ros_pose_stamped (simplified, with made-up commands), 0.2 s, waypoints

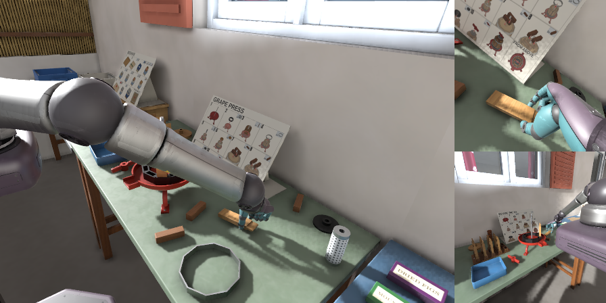R 598 -300 26, -6 20 -98, 96 27 0, 18, tips 15 21 124, 15 64 125, 6 44 70, -10 40 62, -21 39 56. Base. Camera 160 -727 569, 56 69 -46, 79 -61 5
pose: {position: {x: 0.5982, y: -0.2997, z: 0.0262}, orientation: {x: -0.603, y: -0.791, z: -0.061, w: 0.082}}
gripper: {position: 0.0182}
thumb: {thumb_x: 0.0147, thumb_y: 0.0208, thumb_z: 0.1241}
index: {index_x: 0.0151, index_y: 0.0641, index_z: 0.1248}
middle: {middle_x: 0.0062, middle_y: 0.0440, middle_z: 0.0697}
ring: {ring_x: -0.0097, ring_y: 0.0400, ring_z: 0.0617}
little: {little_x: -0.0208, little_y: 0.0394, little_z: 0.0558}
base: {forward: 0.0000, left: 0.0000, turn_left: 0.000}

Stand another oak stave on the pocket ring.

pose: {position: {x: 0.5986, y: -0.3000, z: 0.0610}, orientation: {x: -0.603, y: -0.791, z: -0.062, w: 0.082}}
gripper: {position: 0.0036}
thumb: {thumb_x: 0.0158, thumb_y: 0.0258, thumb_z: 0.1230}
index: {index_x: 0.0161, index_y: 0.0601, index_z: 0.1238}
middle: {middle_x: 0.0063, middle_y: 0.0439, middle_z: 0.0668}
ring: {ring_x: -0.0098, ring_y: 0.0400, ring_z: 0.0600}
little: {little_x: -0.0208, little_y: 0.0399, little_z: 0.0538}
base: {forward: 0.0000, left: -0.0001, turn_left: 0.000}
